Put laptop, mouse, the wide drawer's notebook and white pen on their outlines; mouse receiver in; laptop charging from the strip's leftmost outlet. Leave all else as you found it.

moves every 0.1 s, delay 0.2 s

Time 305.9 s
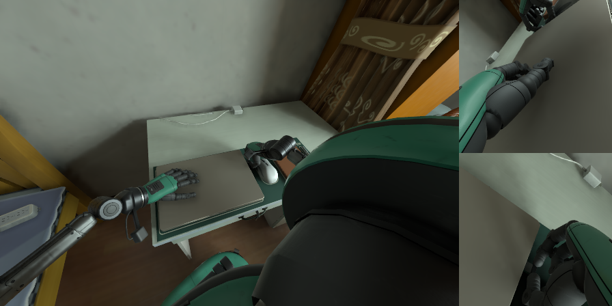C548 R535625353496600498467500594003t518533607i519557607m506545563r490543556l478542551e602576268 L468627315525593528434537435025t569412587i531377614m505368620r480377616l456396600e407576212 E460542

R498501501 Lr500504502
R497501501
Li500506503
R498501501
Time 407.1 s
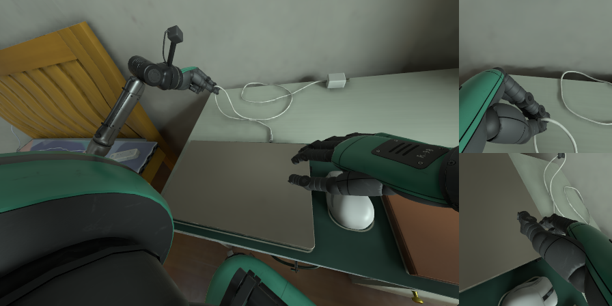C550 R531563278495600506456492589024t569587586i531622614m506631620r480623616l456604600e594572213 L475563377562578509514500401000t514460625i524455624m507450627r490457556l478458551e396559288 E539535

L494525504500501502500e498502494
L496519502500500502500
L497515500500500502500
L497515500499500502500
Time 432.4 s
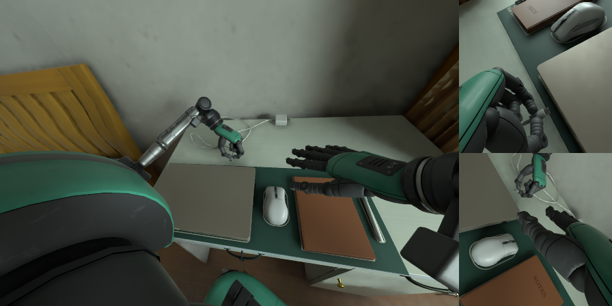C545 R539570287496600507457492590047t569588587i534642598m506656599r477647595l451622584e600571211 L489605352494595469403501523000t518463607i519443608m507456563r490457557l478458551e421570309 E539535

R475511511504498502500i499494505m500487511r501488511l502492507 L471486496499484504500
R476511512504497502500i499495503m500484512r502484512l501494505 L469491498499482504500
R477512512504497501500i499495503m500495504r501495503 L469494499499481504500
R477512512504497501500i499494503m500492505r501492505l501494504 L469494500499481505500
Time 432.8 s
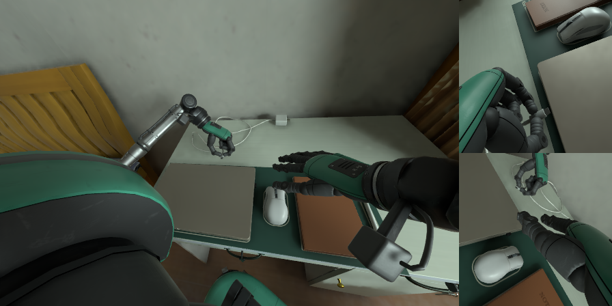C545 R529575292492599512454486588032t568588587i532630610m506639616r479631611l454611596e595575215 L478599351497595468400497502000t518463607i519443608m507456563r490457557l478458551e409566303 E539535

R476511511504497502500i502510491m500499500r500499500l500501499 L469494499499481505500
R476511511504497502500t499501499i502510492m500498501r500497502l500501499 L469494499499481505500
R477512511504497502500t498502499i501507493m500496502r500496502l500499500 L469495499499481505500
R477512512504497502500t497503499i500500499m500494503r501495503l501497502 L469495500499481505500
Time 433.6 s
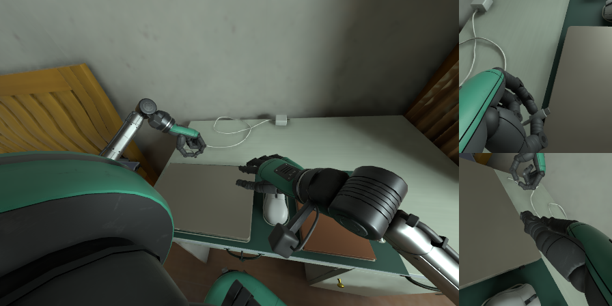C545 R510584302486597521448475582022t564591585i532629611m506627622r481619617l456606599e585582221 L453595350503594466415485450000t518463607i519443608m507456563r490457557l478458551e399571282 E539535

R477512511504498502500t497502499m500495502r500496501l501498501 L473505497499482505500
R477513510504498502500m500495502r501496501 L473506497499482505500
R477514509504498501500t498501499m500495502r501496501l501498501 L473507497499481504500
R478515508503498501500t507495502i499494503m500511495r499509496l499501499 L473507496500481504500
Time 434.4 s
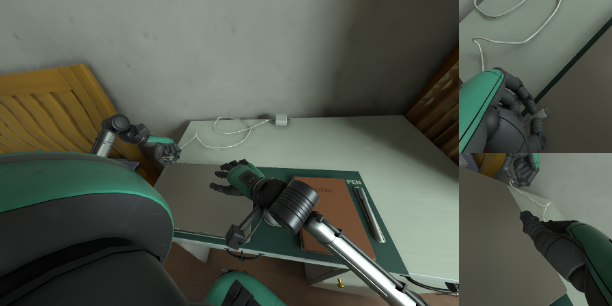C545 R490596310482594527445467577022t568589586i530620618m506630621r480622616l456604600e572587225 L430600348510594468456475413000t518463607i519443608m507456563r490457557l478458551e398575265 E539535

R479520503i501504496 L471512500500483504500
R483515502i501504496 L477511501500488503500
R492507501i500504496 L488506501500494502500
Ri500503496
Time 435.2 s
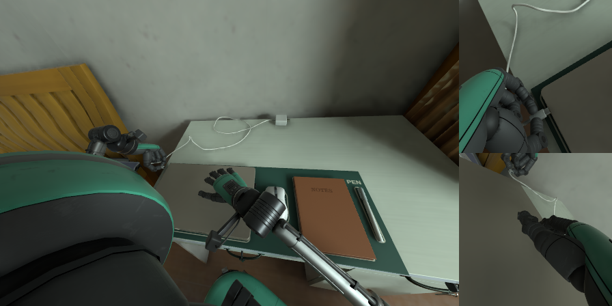C545 R481604311481594527445467576023t568588586i531622614m506631620r480623615l456604600e565590226 L418604348512595470480473406000t518463607i519443608m507456563r490457557l478458551e399576259 E539535

R500504500
R500508500
R500511500
R501511500
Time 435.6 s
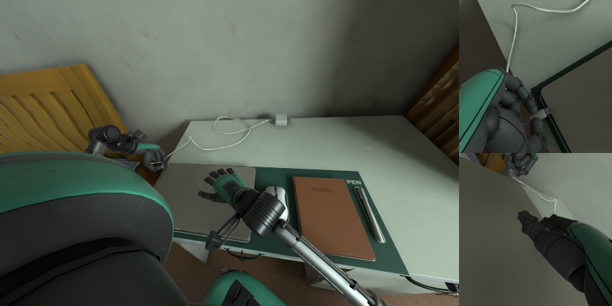C545 R481606311481594527445467576024t568588586i531622614m506631620r480623615l456604600e565590225 L418605348512595470480473406000t518463607i519443608m507456563r490457557l478458551e399576259 E539535

hold
R500502500
hold
hold
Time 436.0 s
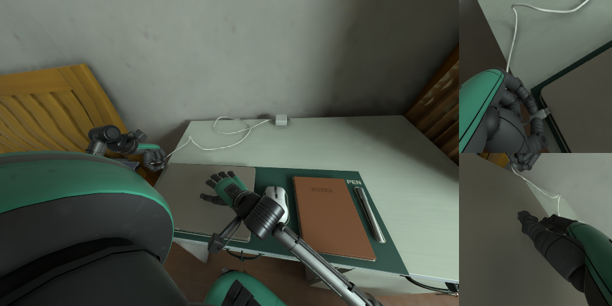C545 R481609312481594527445467577024t568588586i531622614m506631620r480623615l456604600e565591224 L418605348512595470480473406000t518463607i519443608m507456563r490457557l478458551e399576259 E539535

hold
hold
hold
R499499499
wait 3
R500501500
R500503500
R500504500
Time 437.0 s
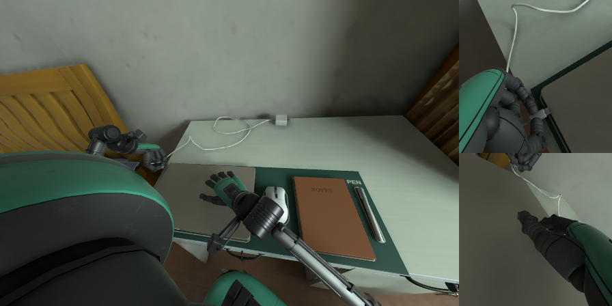C545 R481609311481594527445467577024t568588586i531622614m506631620r480623615l456604600e565591224 L418605348512595470480473406000t518463607i519443608m507456563r490457557l478458551e399576259 E539535

R501505500
R501505500
R500505500
R500504500
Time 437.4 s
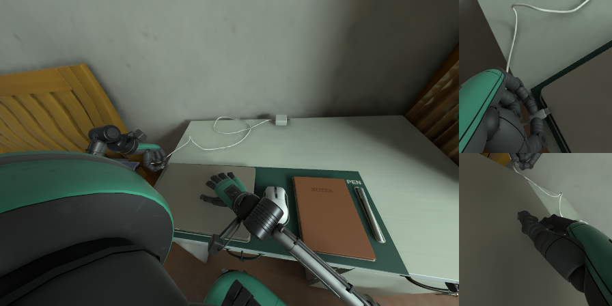C545 R481611311481594527445467577024t568588586i531622614m506631620r480623615l456604600e565591224 L418605348512595470480473406000t518463607i519443608m507456563r490457557l478458551e399576259 E539535

hold
Rm500498501 Lt500493496m500499499r500500499
R500500500
Rm500497502
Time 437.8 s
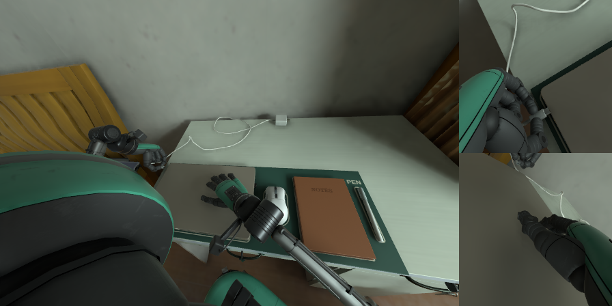C545 R481612312481594528445466576024t568588586i531622614m506633619r480623615l456604600e565592223 L418604348512595470480473406000t518463606i519443608m507455563r490457557l478458551e399576260 E539535

hold
Rm500497502
Rm500496502
hold
Rm500496503
R500503499
R500506499m500496503
R501509499499500499500m500495503
R501510499
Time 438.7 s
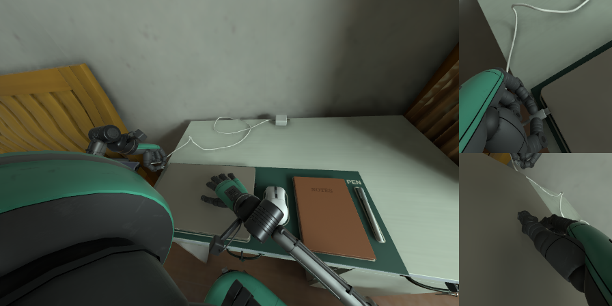C545 R481612311481594528445466576025t568588586i531622614m505633620r480623615l456604600e565592223 L418604348512595470480473406000t518463606i519443608m507455562r490457556l478458551e399576259 E539535

R501512499m500493504
R501514499m501492504
R501514499i501498501m501490505
R501515499i501496502m501489506
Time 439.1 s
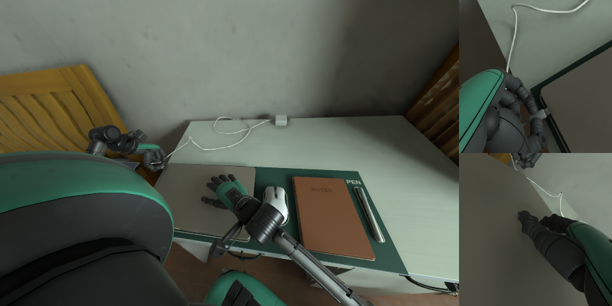C544 R481613312480593530445464575027t568588586i531625613m505635618r480625614l456604600e565593222 L418604348512595470480473406000t518463606i519443608m507455562r490457556l478458551e399576260 E539535

R501516499m501487507r501496503
R502516499i501494503m501486508r501495503
Ri501493504m501484509r501494504
Ri500492505m501483510r501493505
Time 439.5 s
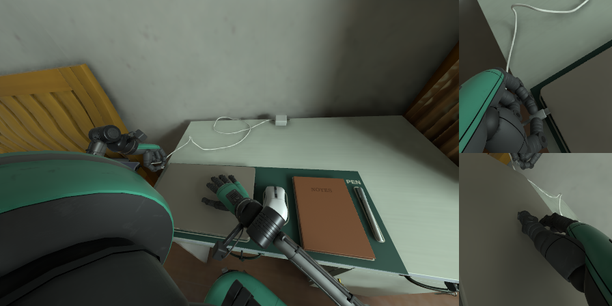C544 R481614312479592532446462575029t568588586i531626611m505637617r480627613l456604600e565593221 L418604348512595470480473406000t518463606i519443608m507455562r490457556l478458551e399576260 E539535

Ri500491505m501481510r500492505
Rm501480510r500491505
R501515499i500490505m501479510
R502517498i500490506m501479510r501491505 L500503502500501500500
R502519498m501478511r501491505 L500505502
Ri500490506m501478511r501491505 L500505502500501499500
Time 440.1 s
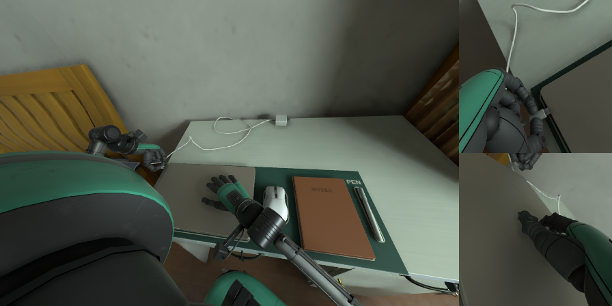C544 R481614312479592533446461574027t568588586i531625612m505635618r480625614l456604600e565593220 L418605348512595470480473406000t518463606i519443608m507455562r490457556l478458551e399576260 E539535

Ri500489506m501477511r501490505 L500505501
R502519498m501476511 L500504501
R502520498i500488506m501475511r501489505 L500503501
Rm501474511
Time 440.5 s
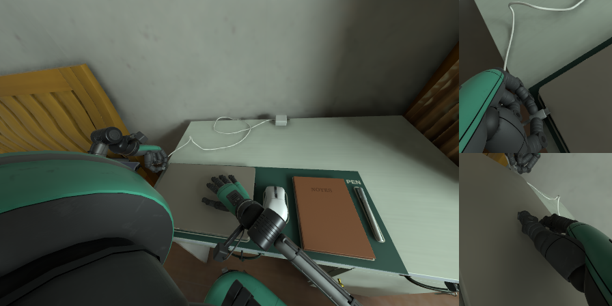C544 R481614312478591534446460574026t568588586i531624613m505634618r480625614l456604600e565594220 L418607348513595470479473406000t518463606i519443608m507455562r490457556l478458551e399576260 E539535

Ri500488506
R503520497i500488506m501474512
Ri501488506m501473512r501490505
Ri501487506
Rm502472512r501489506
Ri500487506m502471512
hold
Ri500487506m501470512 L500501502
hold
L500501502
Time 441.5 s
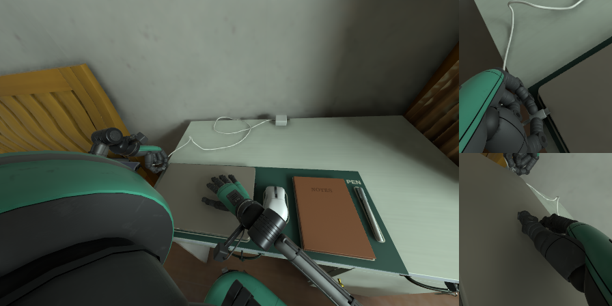C544 R481614312478591534446459574025t568588586i531623614m506633619r480623615l456604600e565594220 L418607348513595470479473406000t518463606i519443608m507455562r490457556l478458551e399577260 E539535

Rm501469511
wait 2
Rm502469511r502490505 L500501501
Rm502469511 L500502501
Rm502468511
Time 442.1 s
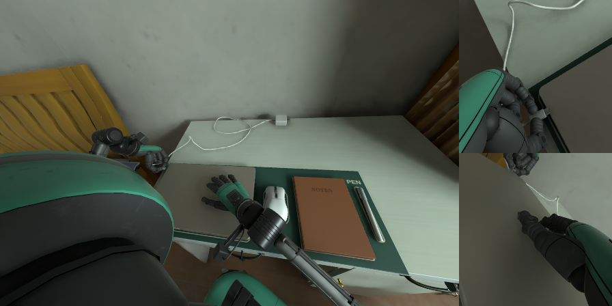C544 R481614312478591534446459574024t568588586i531622614m505632620r480623616l456604600e565594220 L418607349513595470479473406000t518463606i519443608m507455562r490457556l478458551e399576260 E539535

hold
Rr501491504
hold
R503522496m501468512
Rm501467512
hold
Ri499489505 L501501501
Rr501492504
Rm501466512 L502501501
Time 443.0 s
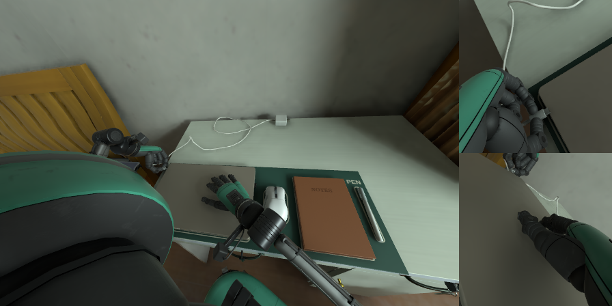C544 R481613312478591535446459574024t568588586i531622614m506632620r480622616l456604600e565594220 L418608349513595470479473406000t518463606i519443608m507455562r490457556l478458551e399577260 E539535

hold
hold
hold
Rr501493504 L499501500
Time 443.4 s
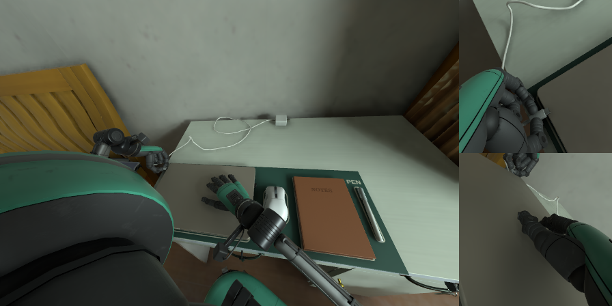C544 R481613312478591535446459574024t568588586i531622614m505632620r480622616l456604600e565594220 L419608349513595470479473406000t518463606i519443608m507455562r490457556l478458551e399577260 E539535

hold
Ri500490505 L499501501
hold
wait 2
L500501501
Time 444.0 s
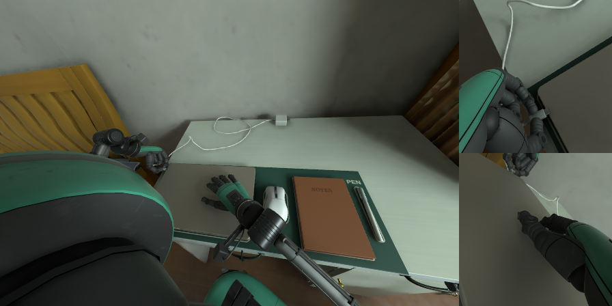C544 R481614312478591535446459574024t568588586i531622614m505632620r480623616l456604600e565594220 L419608348513595470479473406000t518463606i519443608m507455562r490457556l478458551e399577260 E539535

Rr501493503 L500502501
hold
hold
Rm502465512
hold
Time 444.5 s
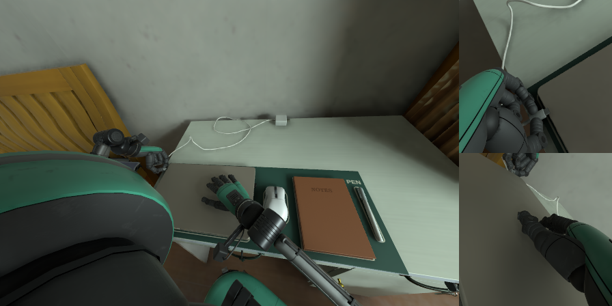C544 R481614312477591534446459574024t568588586i531622614m506632620r480623615l456604600e565594220 L419608349513595470479473406000t518463606i519443608m507455562r490457556l478458551e399577260 E539535

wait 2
L500499501
L499498501
L497498502
Rr501494504 L495500502
L495502502
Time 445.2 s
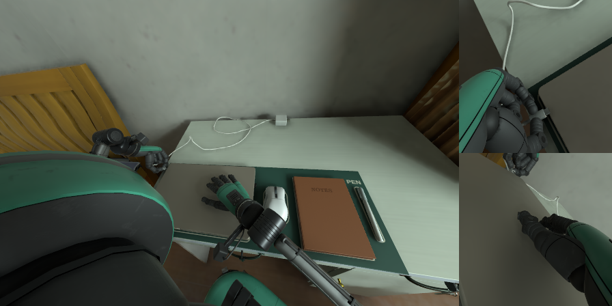C544 R481614312477591534446459574024t568588586i531622614m506632620r480623615l456604600e565594220 L418607349513595470479473406000t518463606i519443608m507455562r490457556l478458551e399577260 E539535

L496504502
L497506501
L499508501
L501508501
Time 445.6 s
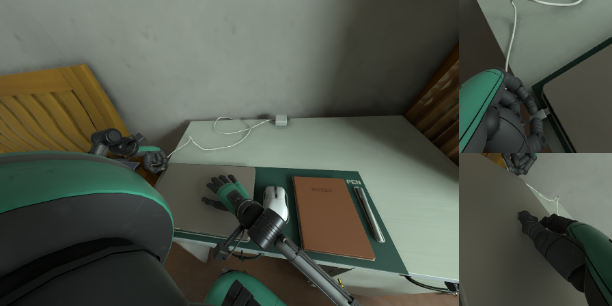C544 R481614312478591535446459574024t568588586i531622614m506632620r480623616l456604600e565594220 L416608349513595470479473406000t518463606i519443608m507455562r490457556l478458551e399577260 E539535

Ri499490506r501493503 L502506501
L501504501
L501502501
Ri499490505r501494503
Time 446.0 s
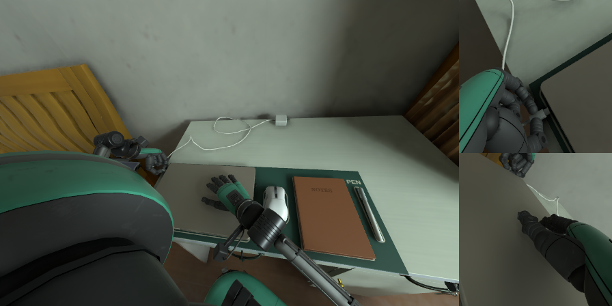C544 R481614312477591535446459574024t568588586i531623615m506632620r480623615l456604600e565594220 L417611349513595470479473406000t518463606i519443608m507455562r490457556l478458551e400577259 E539535

Ri499491504
hold
Ri500490504 L500501501
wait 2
L501501500
Rm501465512
Ri499491505 L501501500
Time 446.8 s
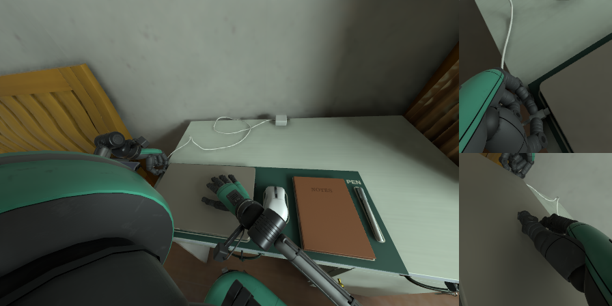C544 R481614312477591535446459574024t568588586i531622614m506632620r480623615l456604600e565594220 L417611349513595470479473406000t518463606i519443608m507455562r490457556l478458551e400577259 E539535

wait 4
Rr501495503 L501501501
hold
hold
hold
L500501502499503500500
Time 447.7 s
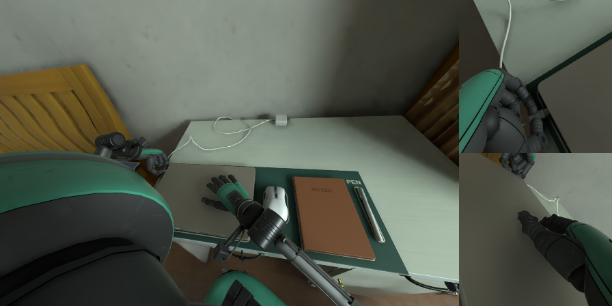C544 R481614312477591535446459574024t568588586i531623614m505632620r480623615l456604600e565594220 L417611349513595470479473406000t518463606i519443608m507455562r490457556l478458551e400577259 E539535

L499501502499506500500
Ri500490504 L500501503500508500500
L500501502500509500500
L501501502500506500500
Rm502465512 L502501501
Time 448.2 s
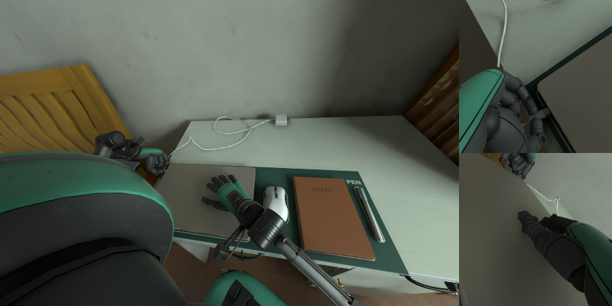C544 R481614312477591535446459574024t568588586i531622614m505632620r480623615l456604600e565594220 L417611349510595469471473408000t518464606i519443608m507455562r490457556l478458551e399576261 E539535

hold
Ri500491505
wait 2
L500501501
Rr501494502 L499501501
